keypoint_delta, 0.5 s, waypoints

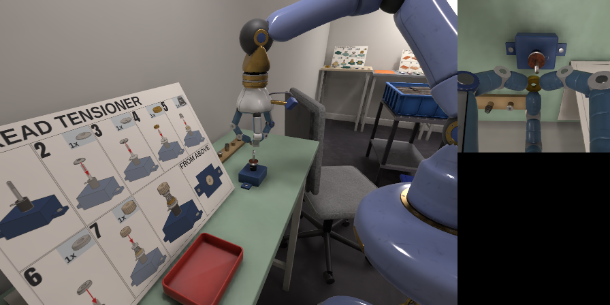R 62 249 566, 1 100 0, -83 1 -55, 15, tips 0 -16 132, 14 8 132, -13 7 132. Base. Camera 357, -1 44 90, 100 1 0

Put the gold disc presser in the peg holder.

R462519650488500492513500509t500504497i494497496m506497496 B500500500
